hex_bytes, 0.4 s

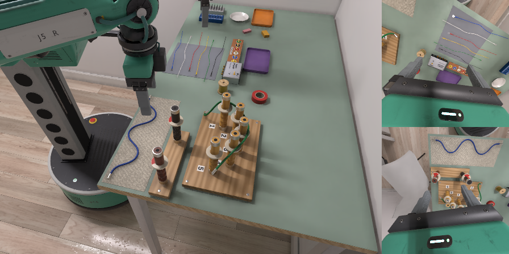R -97 396 430, 0 100 0, 2 0 100, 76. L 41 448 900, 0 100 0, -1 0 100, 110. Base. Camera 1498, -1 76 65, 100 1 0

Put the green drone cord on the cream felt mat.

4DB91D8C380E7FBC677E1800800800800800800000800800800
